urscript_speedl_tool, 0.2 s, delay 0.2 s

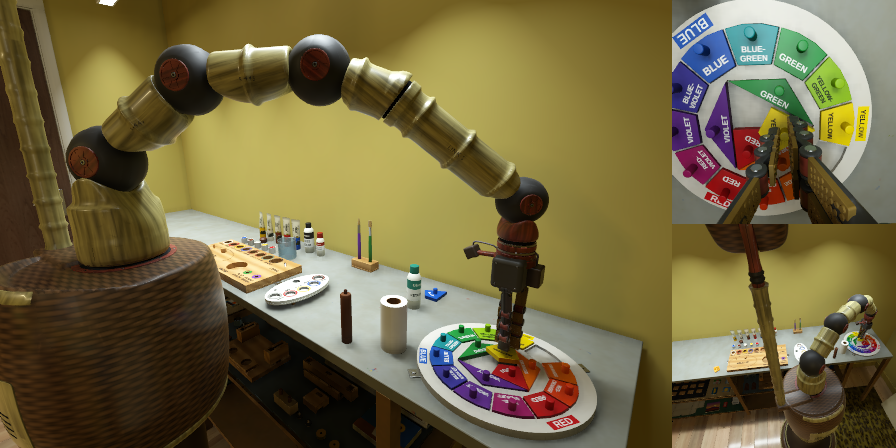R 322 390 573, 0 100 1, 70 -1 72, 9. Base. Camera 446, -1 25 97, 100 3 0

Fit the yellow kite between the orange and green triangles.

speedl(in_tool([0.000, -0.001, 0.023, 0.00, 0.00, 0.00]), a=5)
rq_move(254)
set_base([0.000, 0.000, 0.00])
